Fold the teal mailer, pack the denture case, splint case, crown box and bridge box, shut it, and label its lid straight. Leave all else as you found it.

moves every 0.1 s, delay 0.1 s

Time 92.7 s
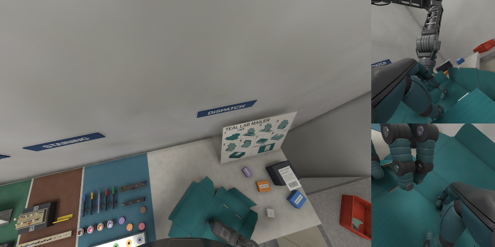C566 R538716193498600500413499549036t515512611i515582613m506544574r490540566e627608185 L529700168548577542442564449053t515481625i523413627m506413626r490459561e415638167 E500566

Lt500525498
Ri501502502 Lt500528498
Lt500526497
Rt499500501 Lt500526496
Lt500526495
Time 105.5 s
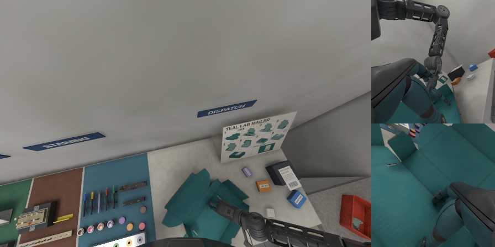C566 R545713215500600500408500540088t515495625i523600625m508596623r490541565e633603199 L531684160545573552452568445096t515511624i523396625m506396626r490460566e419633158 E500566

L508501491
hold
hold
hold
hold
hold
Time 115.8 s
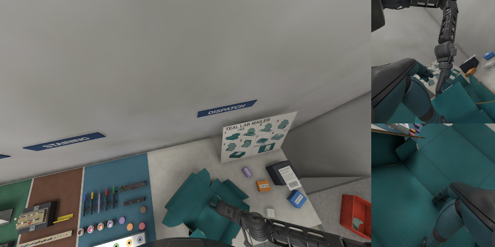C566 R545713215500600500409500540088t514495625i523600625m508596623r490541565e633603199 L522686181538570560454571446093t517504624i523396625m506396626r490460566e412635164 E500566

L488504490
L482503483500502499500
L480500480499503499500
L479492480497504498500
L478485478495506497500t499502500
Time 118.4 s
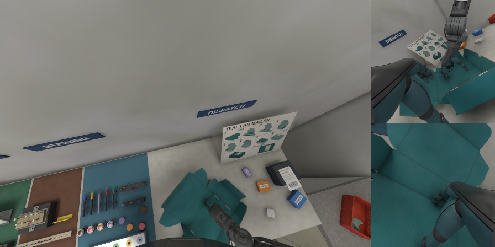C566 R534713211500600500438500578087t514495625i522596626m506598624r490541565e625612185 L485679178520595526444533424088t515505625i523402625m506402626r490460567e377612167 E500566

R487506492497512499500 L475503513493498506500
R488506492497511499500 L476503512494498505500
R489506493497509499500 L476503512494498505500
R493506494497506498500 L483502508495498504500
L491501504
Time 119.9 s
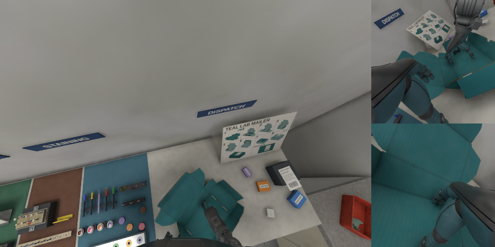C566 R528713209500600500455500589085t515499625i522596626m506602624r490541563e617618176 L472681184510599514445517418088t515505625i523402625m506401626r490460567e369605173 E500566

R499506497497499499500t500498500i502502500
R499507497499499500500t500498500r500500501
R500507496499500500500t500498500m501497502
R500507496499504500500m501498501r500500502
R500507496499508500500
R500507497499511500500
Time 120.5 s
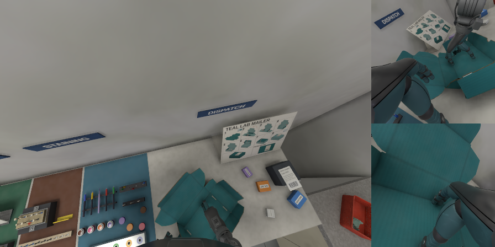C566 R528713209499600501457499590086t513497625i522595626m507600625r490541563e617618175 L472681184510599514445517418088t515505625i523402625m506401626r490460567e369605173 E500566

R501507497499514499500
R502507498499516499500t504502500i500502499m499496501
R503507499499518499500t504505501i499501500m498494501r500500499e487506490
R503506500498518499500i499500500r500500497e486507490
R503506499498519499500t505504501m497495501
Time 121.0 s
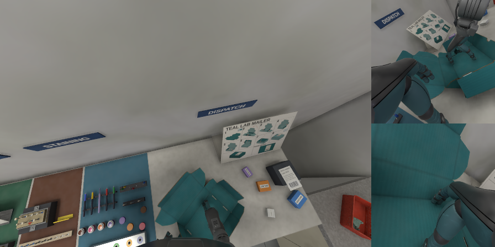C566 R528713208499600501478499598089t510495624i524597626m509602624r490541564e612619169 L472681184510599514445517418088t515505625i523402625m506401626r490460567e369604173 E500566

R503506499499519499500t504502501i500501500r500501498
R503506498499518499500m498497502
R502506498499517500500t505500501r500500501
R502506498498516500500m498498501
R503506498498514500500r500499502
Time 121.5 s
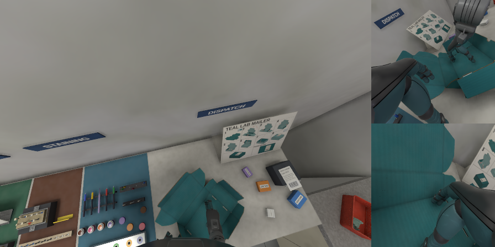C566 R528713208499600501507499600088t511496624i524598626m508601624r490541561e604621163 L472681184510599514445517418088t515505625i523402625m506401626r490460567e369604173 E500566

R503506498498511499500t503505501i500498500m498495501r500500501
R503506498498507499500t503508501i500497500m498494501r500501498
Rr500500497
Rt504506501r500500497
R502506498499501500500t504504501i499499500m498497502r500501497
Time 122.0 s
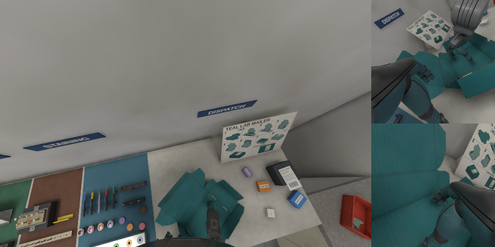C566 R528713208500600501521499598087t511496624i524598626m508600624r490541561e600622160 L472681184510599514445517418088t515505625i523402625m506401626r490460567e369605173 E500566

Rt504502501r500501499
Ri499500500r500500501
R502505498t504500500i500501500m499499501r500499503
R502501498r500499503e500496503 L500494500e500494500
R502492498t504499500r500499503e500488503 L500486499e500486500
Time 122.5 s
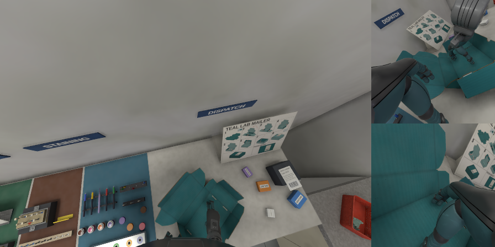C566 R528713208500600501521499598087t512497625i524598626m508600624r490541561e600622160 L472681184510599514445517418088t515505625i523402625m506401626r490460567e369605173 E500566

R501482499e501480501 L500478499e500478500
R500473500t500498500i500501500m499500500r500500504e502475499 L500474500e499476500
R500473500e501475499 L500474500e499476501
R501475500t500499500e501476500 L500475500e499476500
R500478500r500500501e500478500 L500478500e500478500
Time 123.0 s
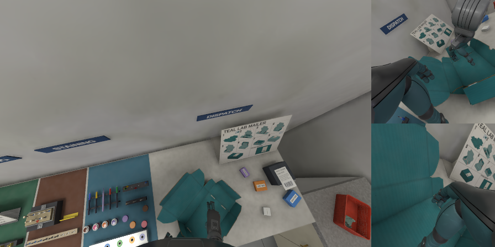C566 R534710204500600500522500598089t515495625i524599626m506599625r490541565e607620157 L478676180510599514445517418088t515505625i523402625m506401626r490460567e375602169 E500566

R500479500e500478500 L500479501e500478500
R500481500e499479500 L500482500e501479500
R500487500e498482501 L500487500e502482500
hold
hold
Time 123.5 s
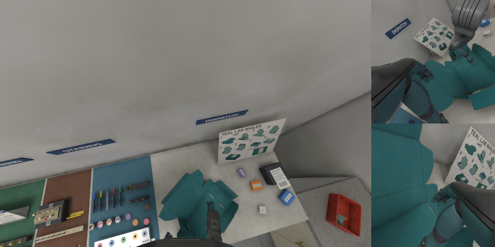C566 R528713206500600500522500598090t515494625i524599626m506599625r490540566e600622159 L471679182510599514445517418088t515505625i523402625m506401626r490460567e368604172 E500566

R500500500 L500500500
hold
hold
R506498496503492501500t500508500i500492500m500491500
R512497493505485501500t500511500i500489500m500487500
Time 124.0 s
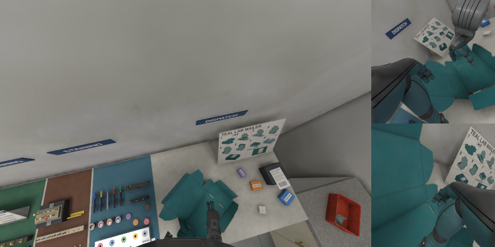C566 R530712208500600500522500598089t515495625i524599626m506599625r490540566e602620161 L473678185510599514445517418088t515505625i523402625m506401626r490460567e371602174 E500566

R516497490506481501500t500510499i500489499m500488500
R515497491507480501500t500509499i500490499m500488500
R514498490507480501500t500511500i500488500m500488500
R515498491507481500500t500512500i500487500m500488500
R515497491507481501500t500512500i500488500m500488500
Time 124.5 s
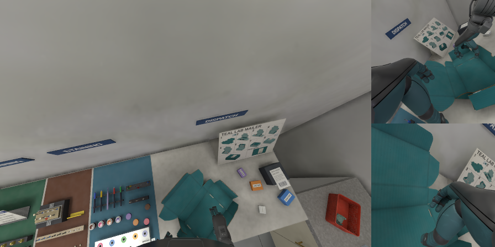C566 R537710204497599511488488599052t515512624i524580625m506578625r490540566e615613168 L474678185510599514445517418088t515505625i523402625m506401626r490460567e371602174 E500566

R515497490507481501500t500510500i500489500m500490500
R517498488507481502500t500509500i500496500m500495500
R517499487508481504500t500502500i500496500m500497500
R520500486509482505500t500503500
R521500485509483506500i500499500
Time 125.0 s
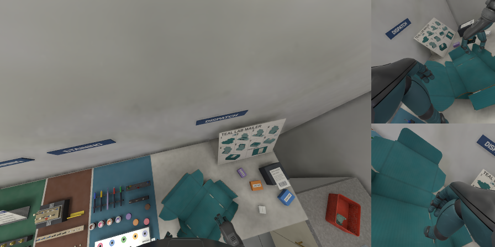C566 R545709199487597522457475587029t515524624i524568625m506567625r490540566e625606176 L474678185510599514445517418088t515505625i523402625m506401626r490460567e371602174 E500566

R521500484509483507500t501514497i499494499m500493498r500500498
R521500484510483507500t500504499i500498500m500498499r500499500
R520501484510483507500t501513497i499493499m500494498r500500498
R519501484509484507500t499495502i500502501m500504502r500500501
R512500490505489504500
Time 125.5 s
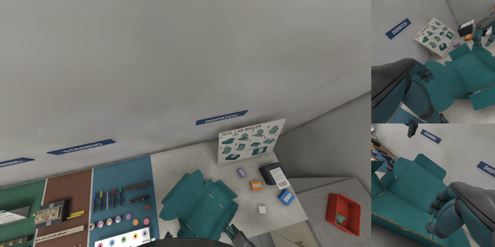C566 R555709191469590531438456565013t516535622i523562625m506562624r490540565e630602183 L474678185510599514445517418088t515505625i523402625m506401626r490460567e371602174 E500566

R505500496
Rm500501500
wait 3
R500500501
hold
R500500501
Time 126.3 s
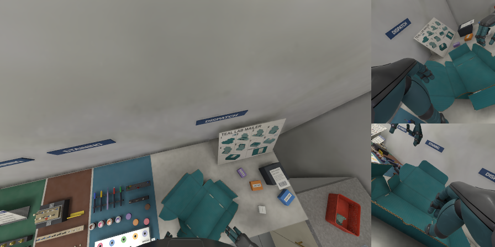C566 R557709189464588531435453559023t515528625i523566626m506566625r490540566e631602185 L474678185510599514445517418088t515505625i523402625m506401626r490460567e371602174 E500566

hold
hold
R498513500501500501500
R497526499
R496526500
R497518502t500501500m500499500
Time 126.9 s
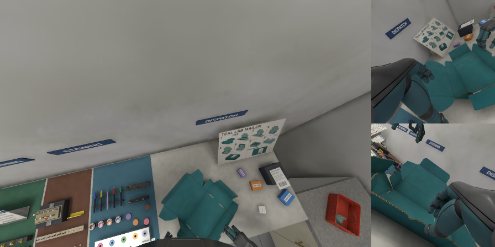C566 R556716189464587532436451559023t515528625i523566626m506566625r490540566e628606184 L473678185510599514445517418088t515505625i523402625m506401626r490460567e371602174 E500566

R495517505
R492520507
R493515506
hold
hold
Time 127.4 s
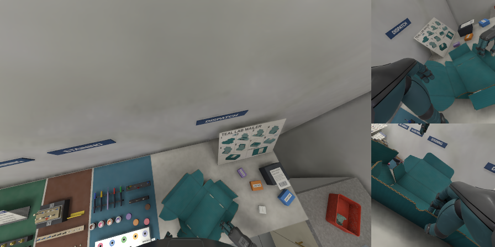C566 R554724192464587532436451559022t515528625i523566626m506565625r490540566e622614183 L473678185510599514445517418088t515505625i523402625m506401626r490460567e371602174 E500566

Rt500506500i500494500m500495500
R499500500
Rt500506500i500494500m500495500
Rt500506500i500494500m500495500
Rt500506500i500494500m500495500
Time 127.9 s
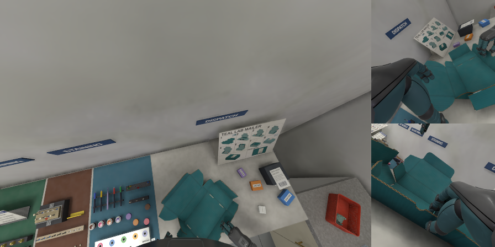C566 R554724192464587532435452559010t515534625i523560626m506560625r490540566e622614183 L474678185510599514445517418088t515505625i523402625m506401626r490460567e371602174 E500566

Rt500506500i500494500m500495500
Rt500506500i500494500m500495500
Rt500502499i500496499m500495499
Rt502516494i498492497m500494497r500500499
Rt504529486i496486493m499489493r500500497
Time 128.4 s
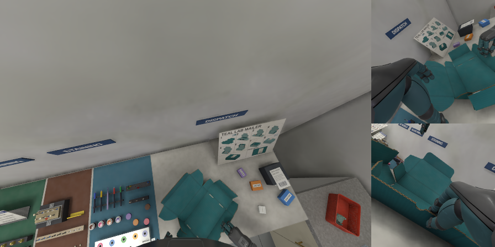C566 R554724192464587532435452559000t515538626i524553626m506554626r490540566e622614183 L474678185510599514445517418088t515505625i523402625m506401626r490460567e371602174 E500566

Rt506541477i496484491m499486490
Rt506539478i496483490m499486491r500500497
Rt506538479i496481490m500484491r500500497
Rm499484491
Ri493481491r500500497
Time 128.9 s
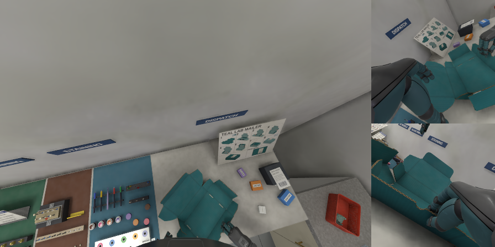C566 R554724192464587532435452559000t515541624i526553625m505553624r490540561e622614183 L474678185510599514445517418088t515505625i523402625m506401626r490460567e371602174 E500566

hold
Rr500501497
hold
hold
Rr500501498
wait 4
R501500499
hold
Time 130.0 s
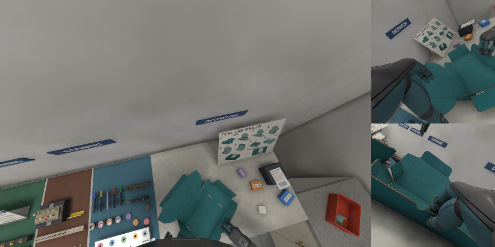C566 R554724192464587532435451559000t515541624i525553626m507553625r490542556e622614183 L474678185510599514445517418088t515505625i523402625m506401626r490460567e371602174 E500566

hold
hold
R495500499499503499500
R490500497498507497500t506537479i494480490m498484491r500501500
R485499496496509496500
R483499495495510496500
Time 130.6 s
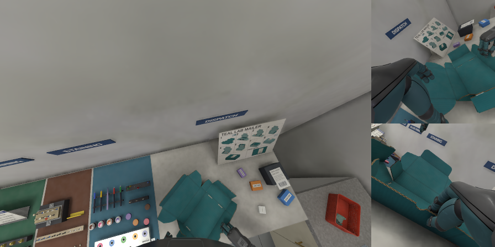C566 R552724191467588533437453562000t515541624i524553626m507554625r490542556e622614181 L474678185510599514445517418088t515505625i523402625m506401626r490460567e371602174 E500566

R482498496495512496500
R480498496494513495500
R478498497494513495500
R477498497494514496500
R477499497495514497500
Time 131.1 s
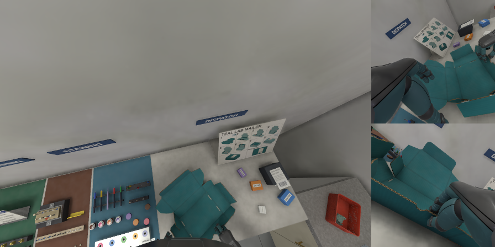C566 R543723189480593529448464578000t514541624i523553626m506554625r490543556e617615173 L474678185510599514445517418088t515505625i523402625m506401626r490460567e371602174 E500566

R477499497497514499500
R478499498499514499500
R479499498500513500500
R480499498500512500500
R482500500500511500500
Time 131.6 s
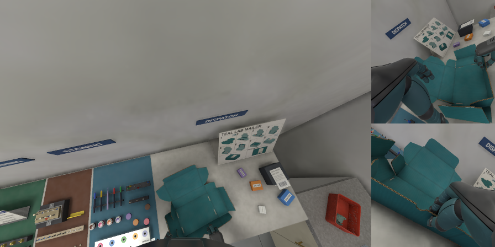C566 R532723187489595529468469590000t514541624i523553626m506554625r490543556e606618163 L473678185510599514445517418088t515505625i523402625m506401626r490460567e371602174 E500566

R484500500500510500500
R487499500500508500500
R493499499
R497500500
hold
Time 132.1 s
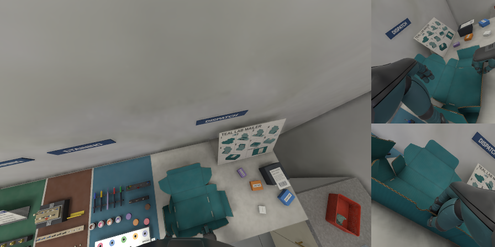C566 R525722187494595530482469593000t514541624i523553626m506554625r490543556e597621159 L473678185510599514445517418088t515505625i523402625m506401626r490460567e371602174 E500566

hold
R500500499502499500500t505529486i497485493m500488493
R500501498505498501500t502510497i499495498m500496498
R499501497506497502500t500499500i500501500m499501500
R499500496506496502500t500497500i501503500m498503500
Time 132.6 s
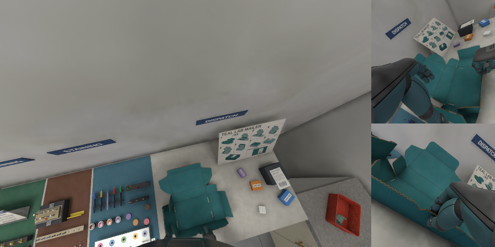C566 R525722187493594533481466592000t515541624i522553626m508554625r490543556e597622159 L474678185510599514445517418088t515505625i523402625m506401626r490460567e371602174 E500566

R501495494505497501500t500495500i500505500m499505500
R502490492505499501500t500483499i501516499m500516500r500498504
R503487490505500501500t500473499i500526499m500523500r500499505
R503485490505500501500t500466500i501533500m500533501r500499505
R502479495503499500500t501465499i500535499m500536500r500499506
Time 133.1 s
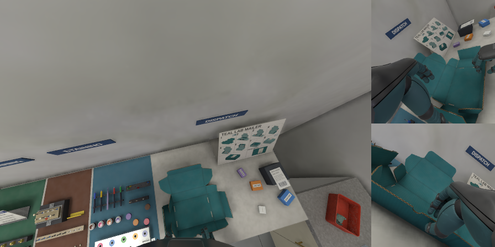C566 R525719184489590542479457588029t514525624i523569625m506569625r490542559e597622159 L474678185510599514445517418088t515505625i523402625m506401626r490460567e371602174 E500566

R502473500500498499500i501524499m500525500
R503476506497494498500r500499504
R504483511496489498500e528483508 L502502502
R505490516495485497500 L513510510498498502500
R506494517495483496500 L525520519496496503500
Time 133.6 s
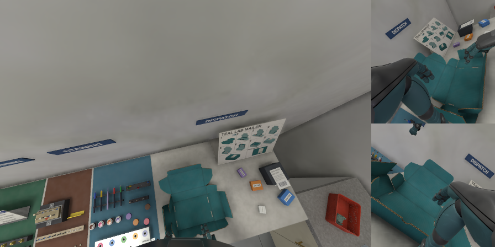C566 R527709184487591540470458586096t515490623i524604625m506604626r490540566e606615160 L474678185510599514445517418088t515505625i523402625m506401626r490460567e371602174 E500566

R507495518494482496500 L533525525494495503500
R506496519494482496500 L534526526494495503500
R505496519494482496500 L533526525494495504500
R506496518494482496500 L532527524494495504500
R506495518494483496500 L528529521495496503500
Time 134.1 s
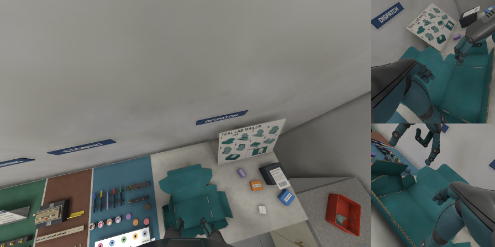C566 R529706193484595525442470576096t515490623i524604625m506604626r490540566e620608170 L488690196503600506451506413088t515505625i523402625m506401626r490460567e386617168 E500566

R505496518494483496500 L521532518496497502500
R505496518494482497500 L512538510498498501500e522519507
R506497519496481498500 L506543505499499501500e517516509
R506497520498481500500 L502544501e514513508
R506499520499481501500 L500542500e512511507
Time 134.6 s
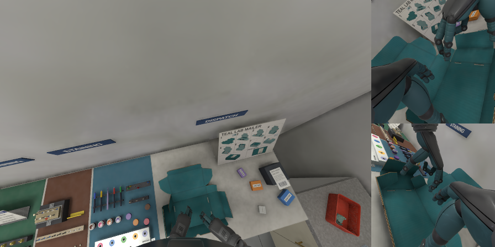C566 R532704202485598511419481556096t515490623i524604625m506604626r490540566e629603181 L498708203499600500455500411088t515505625i523402625m506401626r490460567e401629169 E500566

R507499520500481502500 L499538500
R507499520500481502500 L500533501
R507499519500482502500 L500526499
R506499519500484502500 L500521500
R505500517500485502500 L499516500
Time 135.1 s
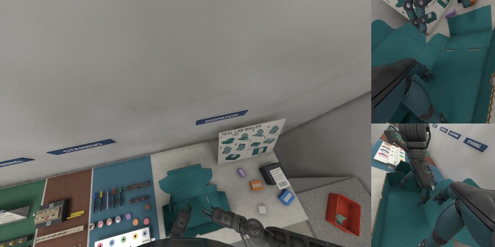C566 R533705209480598505406479527096t515490623i524604625m506604626r490540566e632602194 L496728201499600500455499411088t515505625i523402625m506401626r490460567e405636169 E500566

R505500516501485502500 L500513500
R506500517501485502500e501496527 L500511500
R507500519500484503500
R508501521499483504500 Lm501497501
R509502524499486507500 L498507499
